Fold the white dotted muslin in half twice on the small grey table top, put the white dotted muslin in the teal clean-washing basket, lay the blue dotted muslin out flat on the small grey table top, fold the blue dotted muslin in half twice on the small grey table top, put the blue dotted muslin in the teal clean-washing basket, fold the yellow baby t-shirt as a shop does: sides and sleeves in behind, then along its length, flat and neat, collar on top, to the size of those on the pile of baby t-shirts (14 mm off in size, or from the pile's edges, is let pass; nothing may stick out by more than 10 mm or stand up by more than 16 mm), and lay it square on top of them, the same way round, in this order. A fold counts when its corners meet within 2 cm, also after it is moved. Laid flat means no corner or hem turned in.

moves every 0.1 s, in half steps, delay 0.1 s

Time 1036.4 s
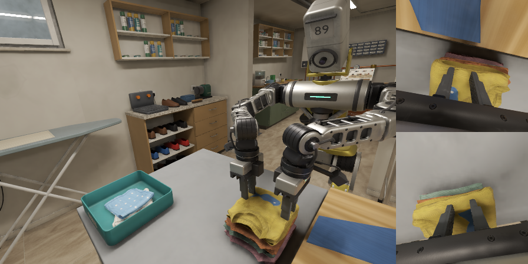C518 R535597372504600496572500570030e547545445 L557597351496600504429500430030e628540370

R498516500 L498516500
hold
R500504500 L500504500
hold
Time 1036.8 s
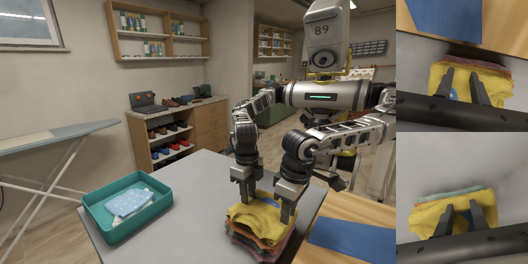C518 R535599372504600496572500570030e548546445 L557599351496600504429500430030e628541370

hold
hold
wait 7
R500504500 L500504500
L500506500
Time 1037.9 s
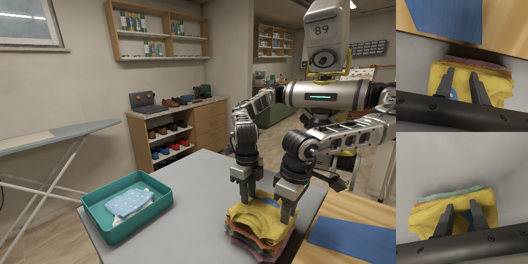C518 R535599372504600496572500570030e548546445 L557600351496600504429500430030e628541370

R500506500 L500506500
R500506500 L500506500
L500506500
hold
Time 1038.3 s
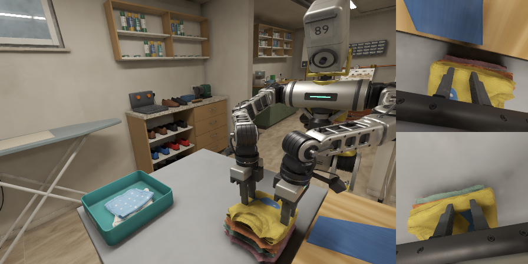C518 R535600372504600496572500570030e548547445 L557601351496600504429500430030e628542370

hold
hold
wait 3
R500494500 L500492500
R500484500 L500482500
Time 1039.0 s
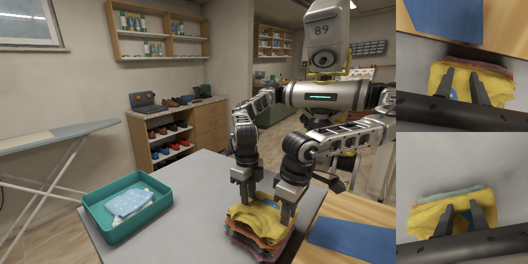C518 R535600372504600496572500570030e548547445 L557600351496600504429500430030e628541370

R498474500 L500474498
R498468500498500498500 L500468498502500502500
R500464500 L500462498
R500462502498500498513 L502460500502500502513
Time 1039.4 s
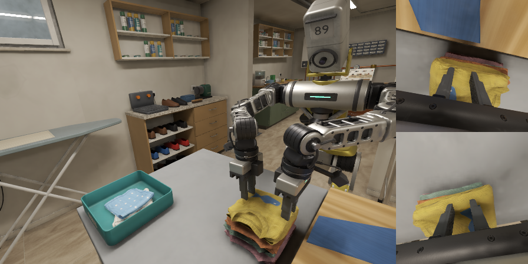C518 R535593372505600495572500570030e547544446 L557593351495600505429500430030e629538369

R498462504 L504462500
R494462504498500498519 L506462498502500502528
R496464506498500498500 L506462498
R496466508498500498510 L506466498502500502510
